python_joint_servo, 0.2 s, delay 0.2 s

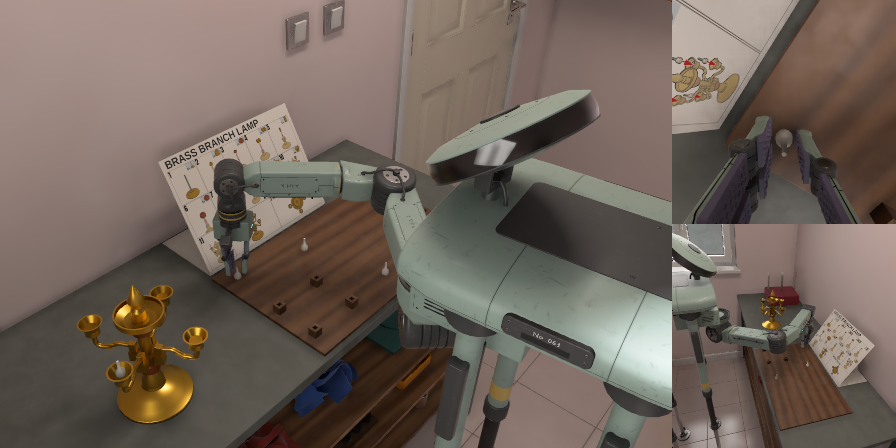R joints 53 97 -85 94 -83 94 -77, 759 -49 864, 0 0 -100, -88 -48 0, 22. Torso joints 615. Base. Camera -133 840 1903, 45 -67 -59, -82 -57 2
arm.servo_j([0.924, 1.695, -1.492, 1.649, -1.442, 1.640, -1.339])
arm.gripper.move(0.022)
torso.move(0.615)
base.move(0.000, 0.000, 0.000)

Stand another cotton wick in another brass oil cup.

arm.gripper.move(0.000)
